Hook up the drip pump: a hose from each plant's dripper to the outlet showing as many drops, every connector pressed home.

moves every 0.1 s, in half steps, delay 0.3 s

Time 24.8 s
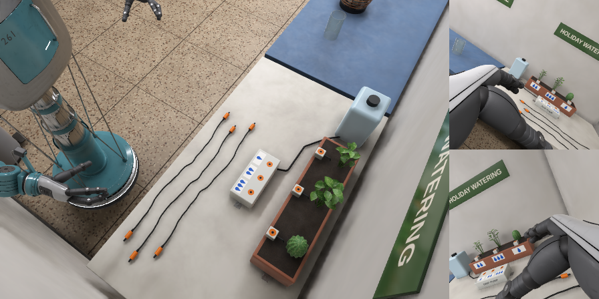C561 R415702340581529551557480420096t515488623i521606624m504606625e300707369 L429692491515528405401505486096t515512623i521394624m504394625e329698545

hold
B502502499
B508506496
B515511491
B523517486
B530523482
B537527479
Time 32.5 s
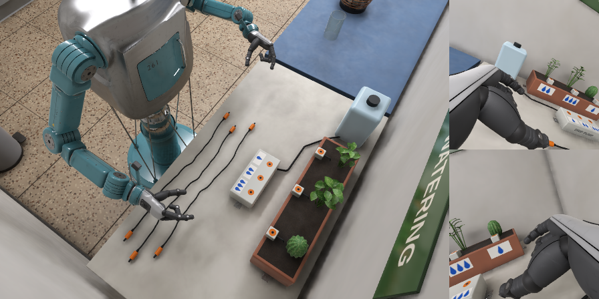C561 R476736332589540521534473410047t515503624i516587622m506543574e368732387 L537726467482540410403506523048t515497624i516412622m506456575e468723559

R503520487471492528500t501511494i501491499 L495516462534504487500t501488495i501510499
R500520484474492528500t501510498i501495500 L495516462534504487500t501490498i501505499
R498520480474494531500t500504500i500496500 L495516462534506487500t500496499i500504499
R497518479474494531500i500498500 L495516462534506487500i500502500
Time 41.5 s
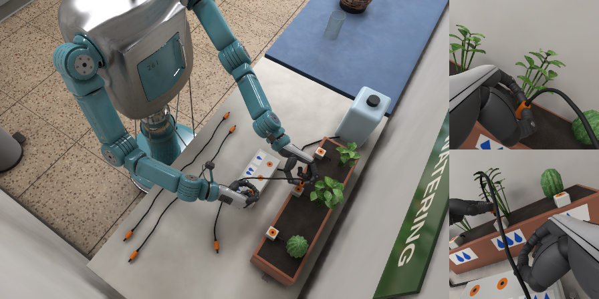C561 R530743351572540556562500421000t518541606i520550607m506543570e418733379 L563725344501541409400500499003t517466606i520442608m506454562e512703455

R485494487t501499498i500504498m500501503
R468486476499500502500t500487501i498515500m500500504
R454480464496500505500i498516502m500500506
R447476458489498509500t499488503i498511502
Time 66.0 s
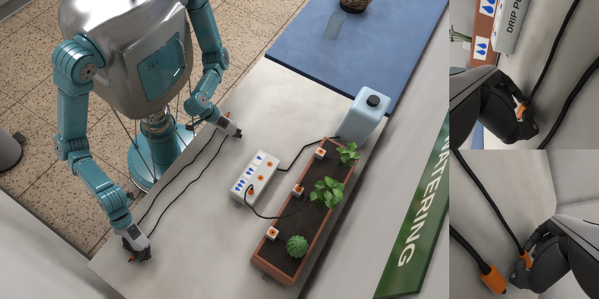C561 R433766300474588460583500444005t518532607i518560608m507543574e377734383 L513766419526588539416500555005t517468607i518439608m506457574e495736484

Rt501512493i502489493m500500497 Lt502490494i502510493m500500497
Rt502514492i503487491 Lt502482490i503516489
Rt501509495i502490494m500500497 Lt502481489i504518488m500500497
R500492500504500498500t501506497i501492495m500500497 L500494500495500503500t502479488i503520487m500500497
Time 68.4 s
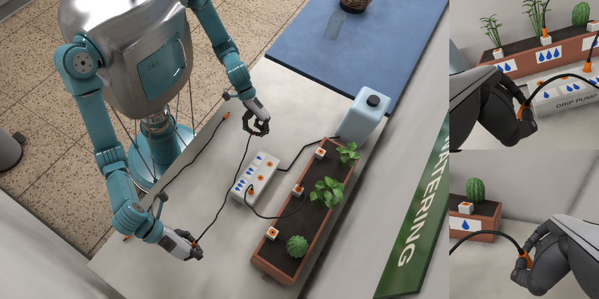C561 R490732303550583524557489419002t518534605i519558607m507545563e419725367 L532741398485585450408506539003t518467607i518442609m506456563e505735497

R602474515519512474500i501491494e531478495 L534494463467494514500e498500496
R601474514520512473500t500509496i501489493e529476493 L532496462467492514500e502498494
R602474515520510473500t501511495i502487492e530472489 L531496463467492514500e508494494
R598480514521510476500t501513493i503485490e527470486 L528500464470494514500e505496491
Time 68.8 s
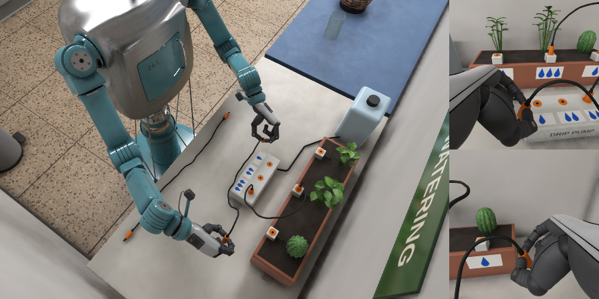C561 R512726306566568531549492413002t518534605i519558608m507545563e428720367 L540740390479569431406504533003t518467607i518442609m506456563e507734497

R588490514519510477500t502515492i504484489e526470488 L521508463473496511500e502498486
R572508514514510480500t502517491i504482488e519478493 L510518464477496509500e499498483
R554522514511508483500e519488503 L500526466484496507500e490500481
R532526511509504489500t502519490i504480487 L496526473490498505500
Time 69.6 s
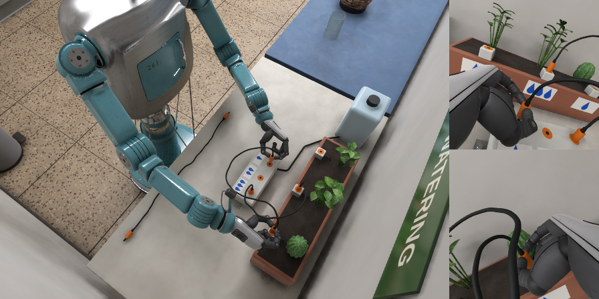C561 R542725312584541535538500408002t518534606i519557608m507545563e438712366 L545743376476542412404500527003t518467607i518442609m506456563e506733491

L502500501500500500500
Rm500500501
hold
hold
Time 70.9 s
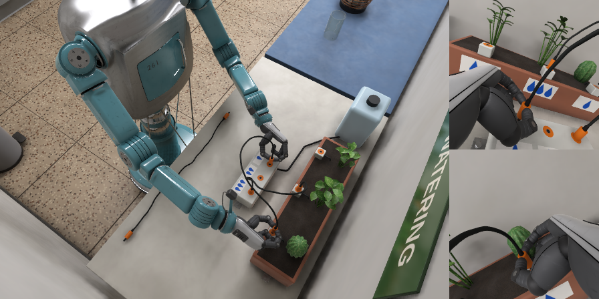C561 R542726312585538536538503407003t518534606i520558608m507546562e438712366 L545745375477544413404502526003t518467607i518442609m506456563e505733491

R500510500 L500510500
R500510500 L500510500
hold
Rt501511495i501488492 L502508501
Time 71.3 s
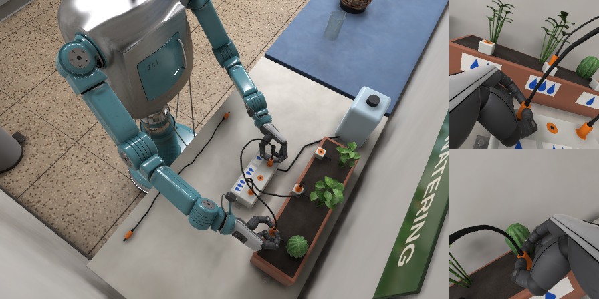C561 R542728312586537536538504407003t518534606i520558608m507546562e439712366 L545747375477545414404502527003t518467607i518442608m506456563e505733491

Rt502513494i502486490
Rt502515493i503484489
Rt502517491i504482487
Rt502518490i504481486
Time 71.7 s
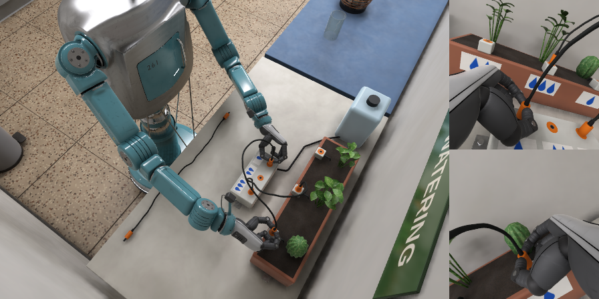C561 R542729312586537536538503407003t518534606i519558608m507546562e439712366 L545748375477545414404503527002t518466606i518442608m506456563e505733490

R499506502t503519489i505480485
R499508502500500500500t503521488i505479484 L500508503500500497500t502479487i505521484
R499514502493500496500t503522487i505478482 L499514502498500490500t502478486i505522482
R497520503485498496500 L497520503497500485500
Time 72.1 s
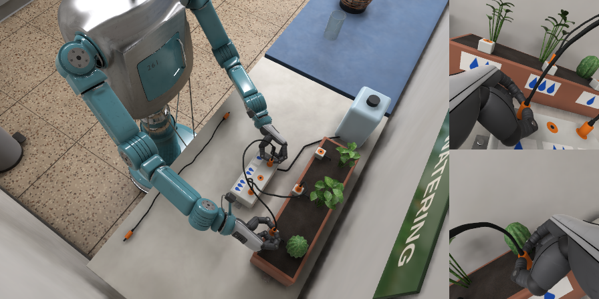C561 R542729312586537536538503407003t518534606i519558608m507546562e439712366 L545748375477545414404503527002t519466606i518442608m506456563e505733490

R499526504484498494500 L497526503497500482500t501477486
R500526503484500494500 L500530503499500483500
R499530502487500497500 L500530503499500486500
R499534502490500499500 L502532504501500490500
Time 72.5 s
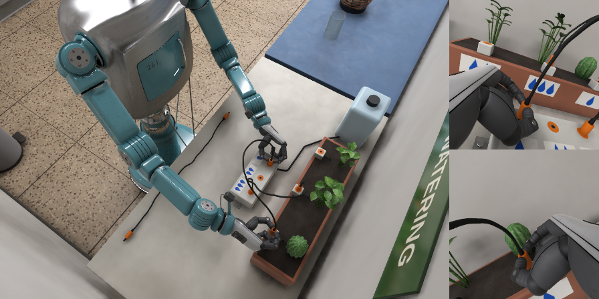C561 R542730312587536534538495408003t519534606i519558608m507546562e439713367 L545749375481544412404511527002t520466606i519443608m506456563e502735490

R497536503494500500500 L500534503501498496500t500478485i505522484
R499536504t500522486i505478485 L500536503
R499536504 L500536503504500501500
R499528502
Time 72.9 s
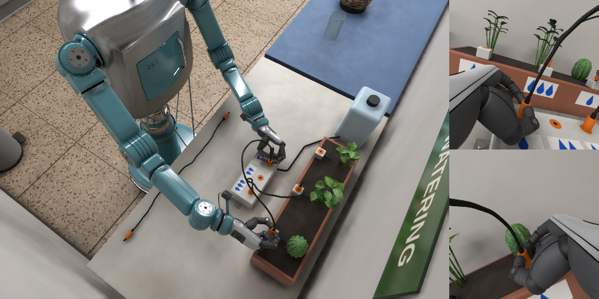C561 R542731312589535530537485408002t522535606i519558607m507546562e439714368 L545750375485543411406522526002t522466606i519442608m506456563e500736490

hold
hold
hold
hold
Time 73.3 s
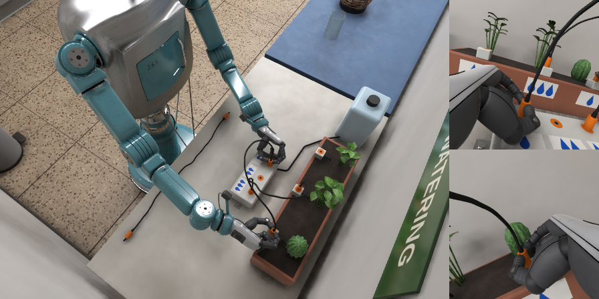C561 R542732312589535530537484409001t522535606i518558608m507546562e439714369 L545750375485542411406523526001t523465605i518442608m506456563e500736490

hold
L500534503
L502534501
hold
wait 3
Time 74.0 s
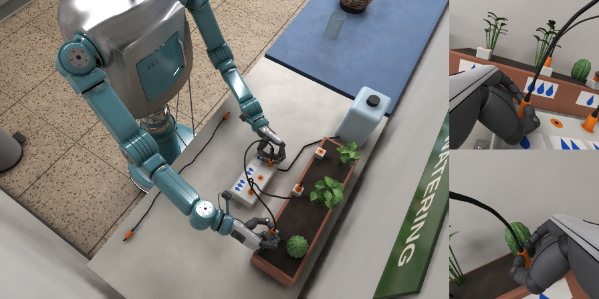C561 R542732312589535530537484409001t522535606i518558608m507546562e439714369 L545751375485543411406523526001t523465605i518442608m506456563e500736490

R499520502506498505500 L500518503505498507500
R499510502510498506500 L502510501507498511500
R499500502513500506500 L502500501505500512500
R500492500513500506500 L502492501505500512500
R500492500 L502492501
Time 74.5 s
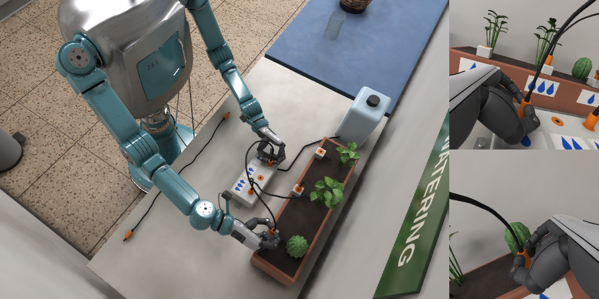C561 R542732312588536531538486408001t522535606i518558608m507546562e439714368 L545751375485544411406520526001t523465605i518442608m506456563e500736490

hold
R497498500 L502498501499500502500
R497502500 L502502501
hold
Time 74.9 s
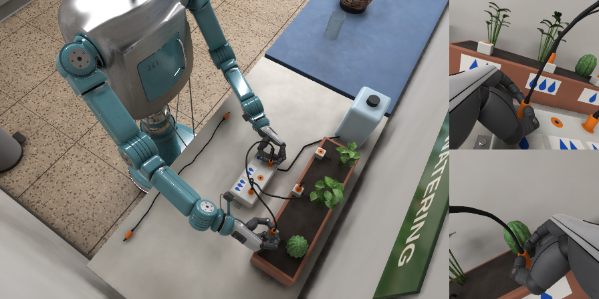C561 R542731312587537533538493408002t520535606i518558608m507546562e438714367 L545751375482546413405514526001t521465606i518442608m506456563e502735490

R500502500
hold
hold
Rt501517490i504482488 Lt500483491i504517489
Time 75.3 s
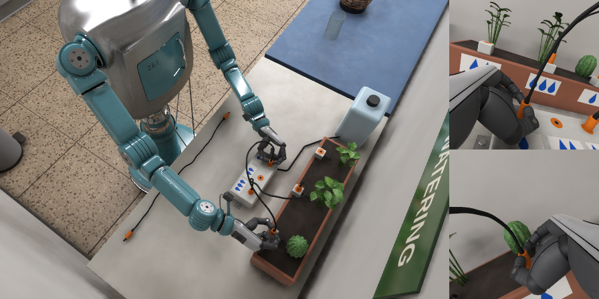C561 R542731312587536533538493408002t520535606i518558609m507546562e438714367 L545751375482545412404513526001t521465606i518442608m506456563e502735490

Rt500506497i501493497 Lt500494497i501507497
Rt500499500i500500501 Lt500501500i500499500
Rt500499500i500501500 Lt500501500
Rt500499499i500502499 Lt500501500i500498500
Rt500498499i500502499 Lt500502500i500498500
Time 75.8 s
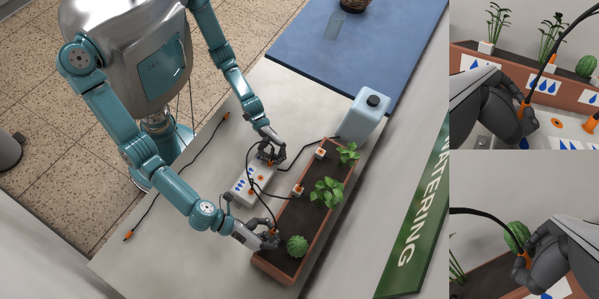C561 R542731312587536533538493408004t520533607i518559609m507546562e438713367 L545751375482545412404513526003t522467607i518441609m506456563e502735490

Rt499495500i499506499m500499502 Lt499505500i499494499m500500502
R500502500t498491500i499508499m500498506 L500502500t497508500i499492499m500501506
Rt498495500i499505499m500498507 Lt496506500i499495500m500502507
Rt499499500i500502500m500499507 Lt497501500i500498500m500501507
R498500499m499500506 L499500502m500500505
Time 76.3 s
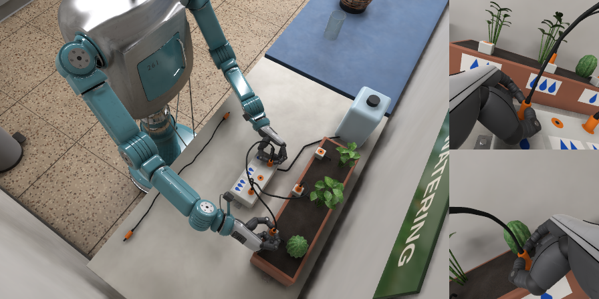C561 R542731312587537533538493408010t519530606i518564608m507545563e438714367 L545751375482545413404513526010t521471607i518437608m506456564e502735490

R491498498 L501498508
R482494493t499500500i500499500 L504496517m500499502
R466488487499502502500m500500501 L507490532
R449480480496502505500 L508484546504500498500
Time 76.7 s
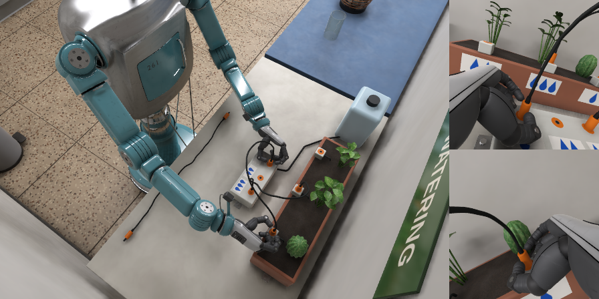C561 R542731312587537533538493408014t518527606i517568608m506543572e438714367 L545751376482545413404513526014t518474607i517433608m506457573e502735491

R433478480494500510500 L509476560510498495500
R424478478491498516500m500500501 L505472565515498494500e525496560
R422492487486496522500 L498478558522502492500e529490556
R423506495482492527500 L488484548526504491500e526488540
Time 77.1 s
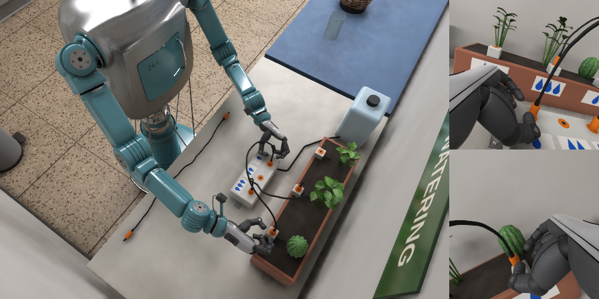C561 R534728309586540532537493408014t517527606i517567608m506543574e430718366 L547748383483547413404514526014t518473607i517433608m506456574e504736500

R426518501481490529500 L479490537529504490500
R426522503481490529500 L471496531530504489500
R428524505480490530500 L471496528532506487500
R428524505478490529500 L471496528532506487500
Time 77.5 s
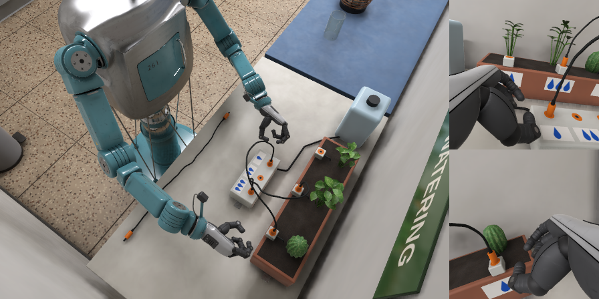C561 R517728306577557529542490410013t517527606i517567608m506543574e416721362 L546744395486561422406515529014t518473607i517433608m506456574e509734509

R428526505478490529500e435496487 L471496528533506489500
R428528507480490530500 L471498528533506489500
R428526507481490529500 L470498527532506487500
R428526507481490529500 L470500527532504487500
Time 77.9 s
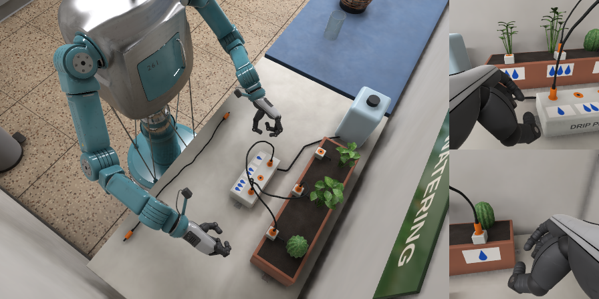C561 R501734307561576524550486415013t517527606i517567608m506543574e403722360 L540744402489578439408516536014t518473607i517433608m506456574e512732510

R425524508480490530500 L468500528532504487500
R424522509480490530500 L464504530532506490500e512490486
R420522511480490530500 L460508532532506490500e510492488
R416520513478490529500 L459512536532506487500
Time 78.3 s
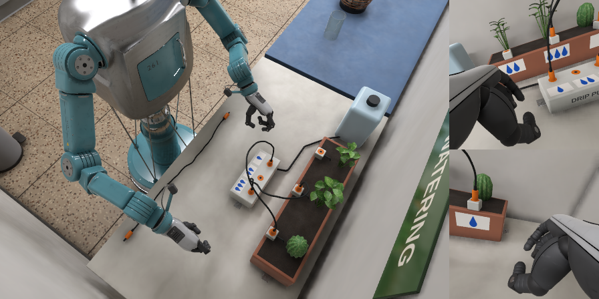C561 R485740308542590515559485421013t517527606i517567608m506543574e390720359 L534744409496591459411515543014t518473607i517433608m506456574e514731508

R415520517478490529500 L456516536532506487500
R415520517480490530500 L456516536533504489500
R415520517480490530500 L456516536533504489500
R415520517481490529500 L455518535533506489500
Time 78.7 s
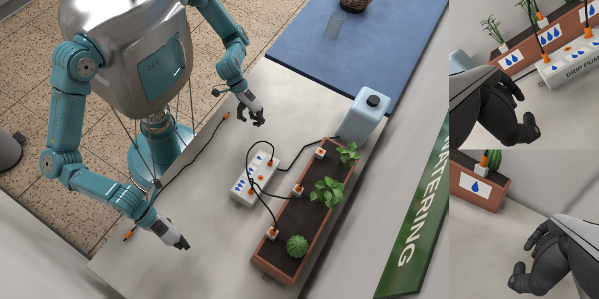C561 R469744310524597504567487427013t517527606i517567608m506543574e379717359 L527746416501598478414512549014t518473607i517433608m506456574e515730506

R415522517481490529500 L455518535532506487500
R416522516480492530500 L454516532530506489500e473516480
R426518513482492527500 L458514525526506491500e395554488
R437516512486494522500 L467516527525502492500e364562497
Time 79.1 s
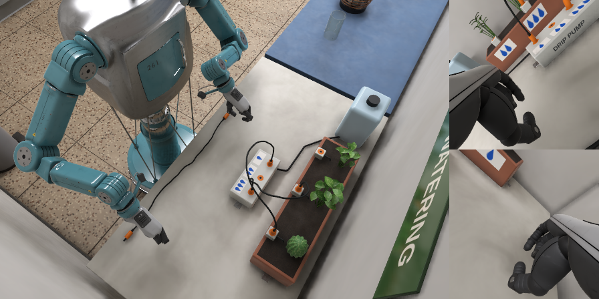C561 R448749314501599488575491434013t517527606i517567608m506543574e360709362 L516750426511599504417507555014t518473607i517433608m506456574e513731501

R444514510487494518500 L474514531522500492500e398538503
R457512508490496515500 L481510523516502493500e442516503
R472508505492498512500 L487508512512502495500e463508500
L493506505e480504499
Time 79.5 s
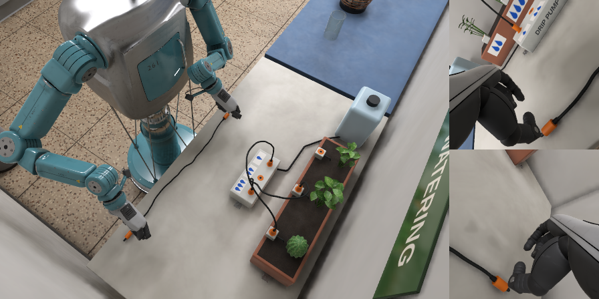C561 R434753316486596477579497439013t517527606i517567608m506543574e353705365 L509753432517597520419503558014t518473607i517433608m506456574e496739500

hold
L500500500
R500500500
L500500500
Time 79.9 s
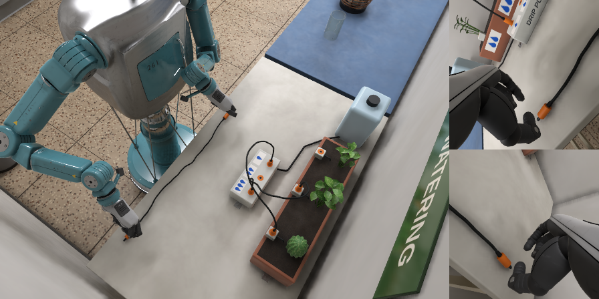C561 R427754317478593471580500440013t517527606i517567608m506543574e349703368 L506755435521594528419500559014t518473607i517433608m506456574e487742500

R500512500497496503500 L501510498503498497500
R502526501493494505500 L501524498507496495500
R501542498490494505500 L500540497511494493500
R501552498489494507500 L498550499511494493500
R500546500492496506500 L500544500508496494500
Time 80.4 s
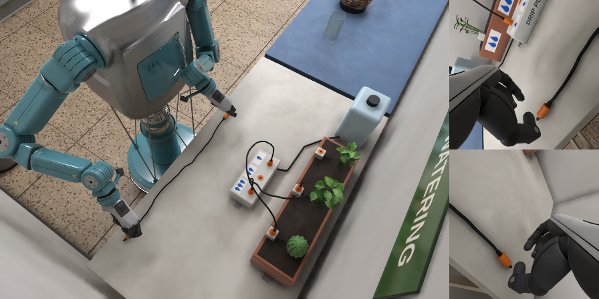C561 R427756317477592469581500442013t517527606i517567608m506543574e349704368 L507756435522593530419500558014t518473607i517433608m506456574e487742500

R502530501495498503500 L500530500
R502514501 L500516500501500498500
hold
hold
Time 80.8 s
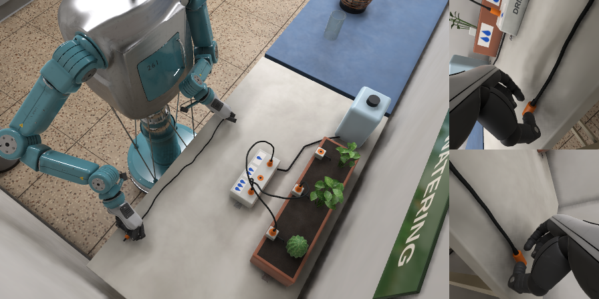C561 R427765316475589463583500444013t517527606i517567608m506543574e351709371 L507765435525590537417500555014t518473607i517433608m506456574e485742500

hold
Rt501504500i501496500 Lt500496500i500504500
Rt501505500i501495500 Lt500495500i500505500
Ri500495500 Li500505500
R500502500i500495500 Li501505500
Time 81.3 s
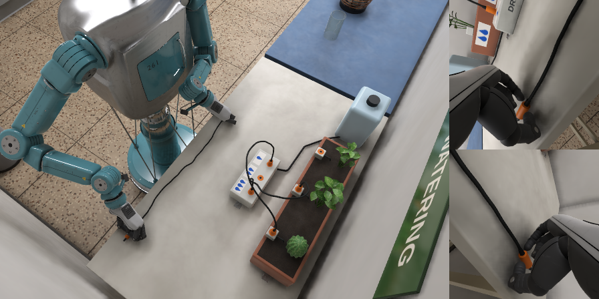C561 R427766316475589462583500445013t517527606i517567608m506543574e351710371 L507766435525589537417500555014t518473607i517433608m506456574e485742500

Rt500502500i501495500 Lt500498500i501505500
Rt500502500i501495500 Lt500498500i501505500
Rt500501500i500499500 Lt500499500i500501500
Rt500505497i500495497m500500499 Lt501495497i501506497m500500499
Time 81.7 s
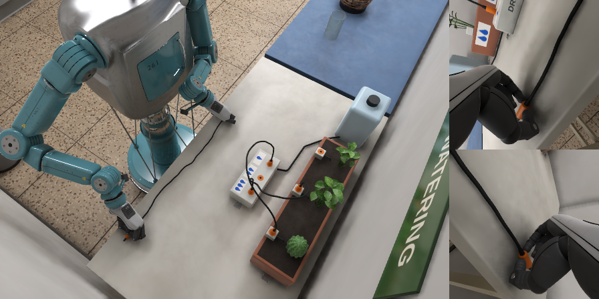C561 R427766316475589462583500445005t518532606i518561608m506543574e351710371 L507766435525589537417500555006t518468607i518440608m506456574e485742500

Rt501513493i502488492m500500497 Lt501487493i502513492m500500497
Rt502517490i504484489 Lt502481488i504518487
R500498500501500498500t502512494i503487493m500500497 L500498500499500502500t502482489m500500497
R500490500505500497500t501507497i502491496m500500497 L500490500496500505500t502480488i504520487m500500497
